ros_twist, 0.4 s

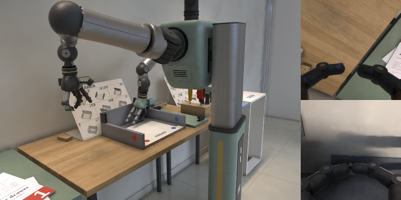R 455 -165 28, 16 5 -99, 1 100 5, 3, tips 0 -11 129, 23 102 130, 0 9 131, -23 103 128. L 431 360 240, 1 -1 -100, -27 96 -1, 16, tips 0 18 129, 23 -103 129, 0 -16 130, -23 -103 129. Base. Camera -362 1074 521, 49 -84 -24, -86 -50 -4

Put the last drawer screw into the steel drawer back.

right_twist: {linear: {x: 0.000, y: 0.000, z: 0.000}, angular: {x: 0.00, y: 0.00, z: 0.00}}
right_gripper: {position: 0.009}
right_thumb: {thumb_x: 0.000, thumb_y: -0.023, thumb_z: 0.006}
right_index: {index_x: 0.000, index_y: 0.003, index_z: -0.004}
right_middle: {middle_x: 0.000, middle_y: 0.032, middle_z: 0.011}
right_ring: {ring_x: 0.000, ring_y: 0.000, ring_z: 0.000}
left_twist: {linear: {x: 0.000, y: 0.000, z: 0.000}, angular: {x: 0.00, y: 0.00, z: 0.00}}
left_gripper: {position: 0.017}
left_thumb: {thumb_x: 0.000, thumb_y: 0.000, thumb_z: 0.000}
left_index: {index_x: 0.000, index_y: 0.000, index_z: 0.000}
left_middle: {middle_x: 0.000, middle_y: 0.000, middle_z: 0.000}
left_ring: {ring_x: 0.000, ring_y: 0.000, ring_z: 0.000}
cmd_vel: {linear: {x: 0.000, y: 0.000}, angular: {z: 0.000}}
